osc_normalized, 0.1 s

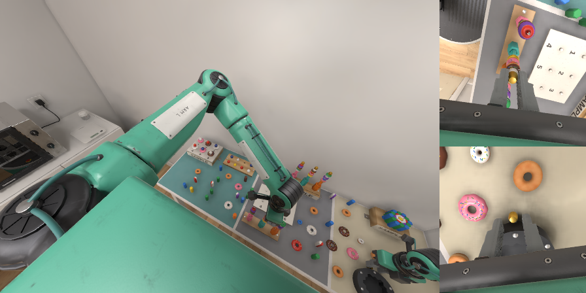R 455 -486 35, 1 0 -100, 4 -100 0, 27. L 382 -42 172, 0 0 -100, 99 12 0, 13. Base. Camera 124 36 792, 58 33 -75, 49 -87 0

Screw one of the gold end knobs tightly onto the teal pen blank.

[0.000, 0.000, 0.000, 0.000, 0.000, 0.000, 0.51, 0.000, 0.000, 0.000, 0.000, 0.000, 0.000, 0.86, 0.000, 0.000, 0.000]
